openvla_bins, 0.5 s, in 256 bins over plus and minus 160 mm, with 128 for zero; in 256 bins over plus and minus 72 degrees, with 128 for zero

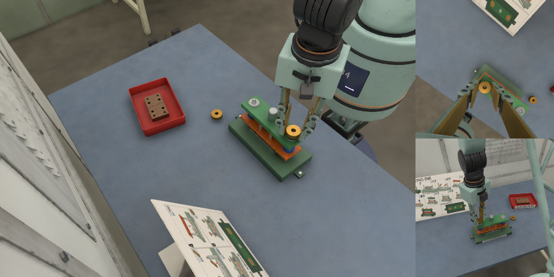R 217 -27 781, 6 58 81, -90 -32 29, 37. Base. Camera 790, -6 -58 -81

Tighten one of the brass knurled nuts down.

128 128 128 128 125 124 75 128 128 128
